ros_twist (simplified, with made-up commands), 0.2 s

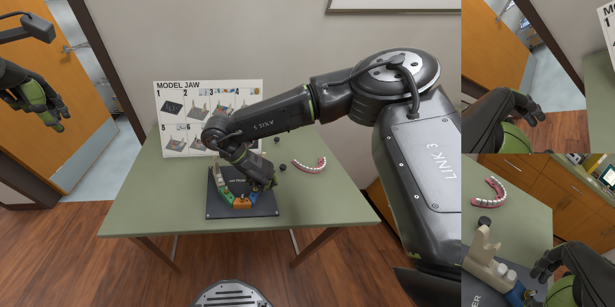R 392 -99 942, 1 -4 -100, -24 -97 4, 27, tips 15 26 124, 24 68 125, 6 68 125, -10 40 64, -22 39 58. L 434 371 1156, 1 1 -100, -86 -50 -2, 40, tips 15 -19 125, 24 -74 126, 6 -74 125, -10 -40 66, -22 -39 59. Base. Head -3 44. Camera 105 -1 1355, 72 -3 -70, -5 -100 0

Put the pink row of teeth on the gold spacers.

right_twist: {linear: {x: 0.066, y: -0.133, z: 0.085}, angular: {x: 0.04, y: 0.04, z: 0.80}}
right_gripper: {position: 0.028}
right_thumb: {thumb_x: 0.000, thumb_y: 0.000, thumb_z: 0.000}
right_index: {index_x: 0.000, index_y: 0.000, index_z: 0.000}
right_middle: {middle_x: 0.000, middle_y: 0.000, middle_z: 0.000}
right_ring: {ring_x: 0.000, ring_y: 0.000, ring_z: 0.000}
right_little: {little_x: 0.000, little_y: 0.000, little_z: 0.000}
left_twist: {linear: {x: -0.002, y: 0.001, z: 0.000}, angular: {x: 0.00, y: 0.00, z: 0.00}}
left_gripper: {position: 0.040}
left_thumb: {thumb_x: 0.000, thumb_y: 0.000, thumb_z: 0.000}
left_index: {index_x: 0.000, index_y: 0.000, index_z: 0.000}
left_middle: {middle_x: 0.000, middle_y: 0.000, middle_z: 0.000}
left_ring: {ring_x: 0.000, ring_y: 0.000, ring_z: 0.000}
left_little: {little_x: 0.000, little_y: 0.000, little_z: 0.000}
cmd_vel: {linear: {x: 0.000, y: 0.000}, angular: {z: 0.00}}
head: {pan: 0.00, tilt: 0.00}
